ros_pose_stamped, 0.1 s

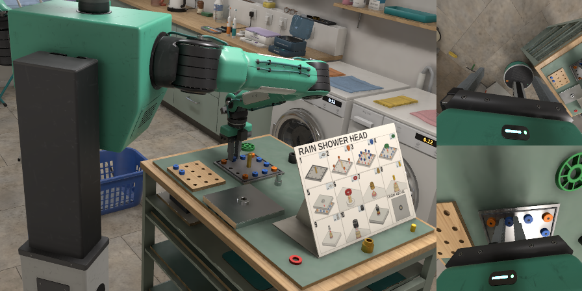R 597 -250 40, 0 0 -100, 81 -58 0, 18. L 610 294 406, 0 0 -100, 0 -100 0, 110. Base. Camera -1071 -595 837, 89 22 -41, 27 -96 7
right_pose: {position: {x: 0.5972, y: -0.2495, z: 0.0401}, orientation: {x: 0.889, y: 0.458, z: -0.001, w: 0.000}}
right_gripper: {position: 0.0183}
left_pose: {position: {x: 0.6098, y: 0.2943, z: 0.4056}, orientation: {x: 1.000, y: 0.001, z: -0.001, w: 0.000}}
left_gripper: {position: 0.1100}
base: {forward: 0.0000, left: 0.0000, turn_left: 0.000}

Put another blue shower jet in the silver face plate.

right_pose: {position: {x: 0.5973, y: -0.2495, z: 0.0384}, orientation: {x: 0.872, y: 0.489, z: -0.002, w: -0.001}}
right_gripper: {position: 0.0000}
left_pose: {position: {x: 0.6100, y: 0.2941, z: 0.4056}, orientation: {x: 1.000, y: 0.001, z: -0.001, w: 0.000}}
base: {forward: -0.0001, left: 0.0000, turn_left: 0.000}
